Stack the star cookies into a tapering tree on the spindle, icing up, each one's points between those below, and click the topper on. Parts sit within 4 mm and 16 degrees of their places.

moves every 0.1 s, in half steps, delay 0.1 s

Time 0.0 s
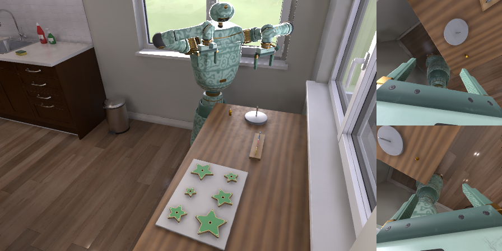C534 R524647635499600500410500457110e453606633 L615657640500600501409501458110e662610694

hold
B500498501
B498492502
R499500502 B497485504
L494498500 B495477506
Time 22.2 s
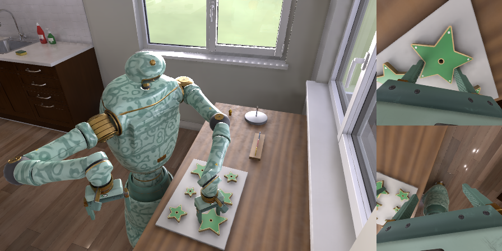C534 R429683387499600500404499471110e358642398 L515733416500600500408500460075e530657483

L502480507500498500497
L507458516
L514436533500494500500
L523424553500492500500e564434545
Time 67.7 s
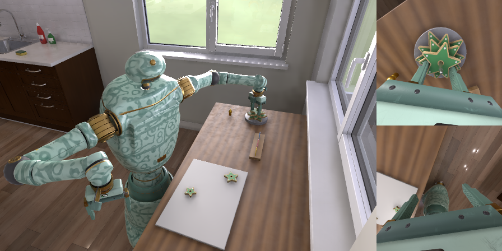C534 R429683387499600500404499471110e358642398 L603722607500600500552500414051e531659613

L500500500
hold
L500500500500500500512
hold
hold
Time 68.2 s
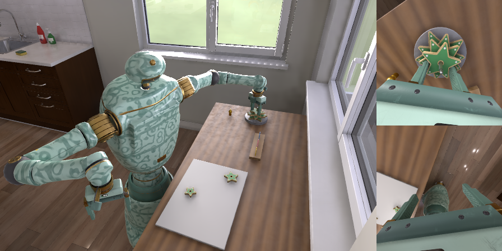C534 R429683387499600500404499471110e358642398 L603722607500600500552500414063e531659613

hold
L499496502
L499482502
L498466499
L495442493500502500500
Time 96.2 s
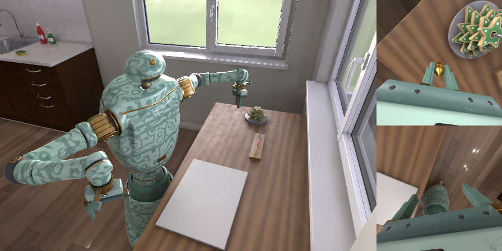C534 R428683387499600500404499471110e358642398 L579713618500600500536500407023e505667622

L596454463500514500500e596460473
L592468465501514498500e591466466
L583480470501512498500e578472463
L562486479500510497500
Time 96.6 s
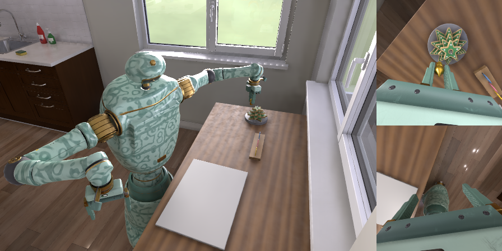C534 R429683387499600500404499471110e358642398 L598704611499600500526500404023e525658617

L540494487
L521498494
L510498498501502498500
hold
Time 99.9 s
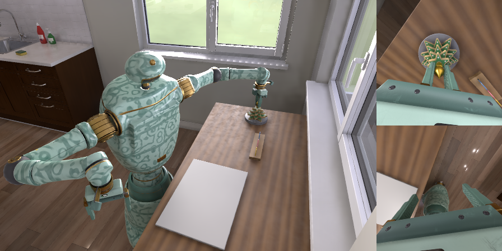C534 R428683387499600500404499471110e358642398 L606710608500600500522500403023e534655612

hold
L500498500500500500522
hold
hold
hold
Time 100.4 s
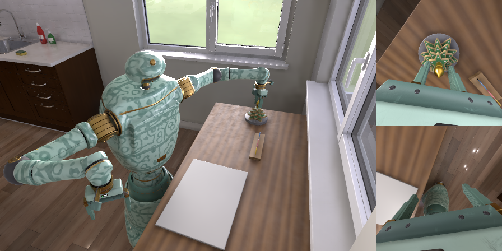C534 R429683387499600500404499471110e358642398 L606710608500600500522500403045e534654612

L500494500
L500484500
L494466498500500500504
L485448493e489504507
L469438484e478508513
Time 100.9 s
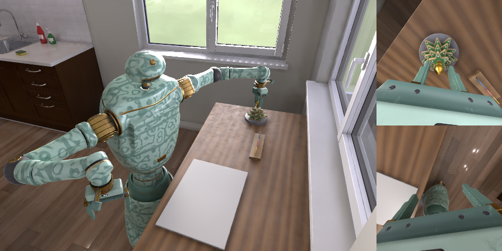C534 R429683387499600500404499471110e358642398 L606706608500600500522500403049e534654612

L450436476
L429442467
L413448458
L412458455e446496530
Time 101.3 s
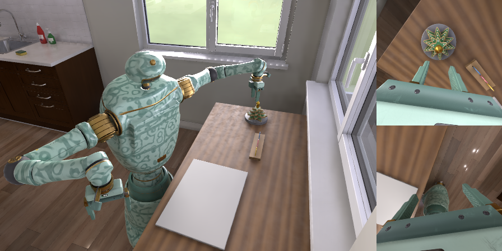C534 R429683387499600500404499471110e358642398 L596694603501600500522500403049e527655616

L420466459e450484523
L438474469e456474521
L457482480
L476492488
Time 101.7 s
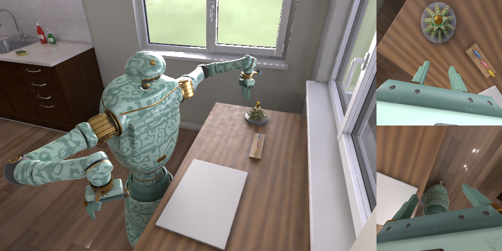C534 R429683387499600500404499471110e359642398 L580686595501600501522500402049e516652622

L490498494
hold
hold
hold
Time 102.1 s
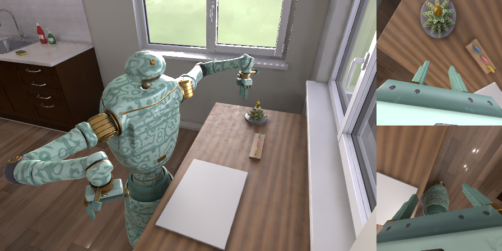C534 R429683387499600500404499471110e358642398 L577685594500600500522500403049e514650622

hold
hold
hold
hold
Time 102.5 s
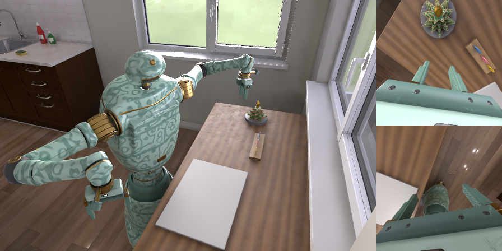C534 R429683387499600500404499471110e358642398 L577685594500600500522500403049e514650622

hold
hold
hold
hold
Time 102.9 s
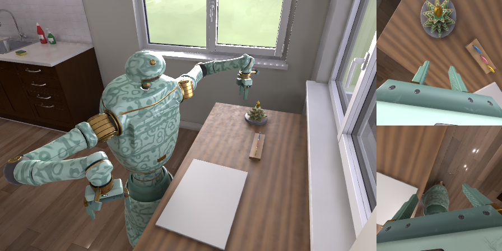C534 R429683387499600500404499471110e358642398 L577685594500600500522500403049e514650622

done
